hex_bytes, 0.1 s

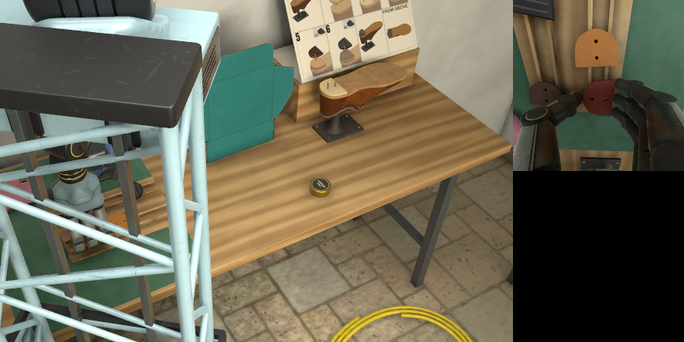R -371 1053 950, -1 100 0, 48 1 -88, 51, tips 0 -39 176, 30 35 178, 0 35 178, -30 35 178. Base. Camera 1095, 1 67 74, 100 -2 0

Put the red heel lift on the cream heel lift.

90180D7548028007B8C2F800800800800800800800800800800800800800800800
